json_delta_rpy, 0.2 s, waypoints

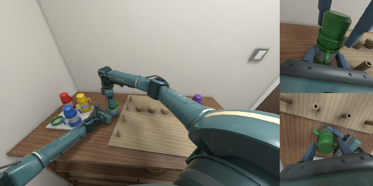R 609 -172 937, 0 0 -100, -96 28 0, 67. L 611 -173 863, 50 -81 -30, -85 -52 -1, 57. Base. Head -35 34. Camera 102 -51 1339, 68 -47 -56, -57 -82 0

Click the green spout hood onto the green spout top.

{"right": {"position": {"x": 0.4, "y": -0.2, "z": 6.0}, "grip": 0.73}, "left": {"position": {"x": 0.4, "y": 0.2, "z": -1.0}, "rotation": {"roll": 0.2, "pitch": 0.0, "yaw": 0.0}, "grip": 0.43}, "base": {"forward": 0.1, "left": 0.1, "turn_left": 0.0}, "head": {"pan": 0.1, "tilt": 0.0}}
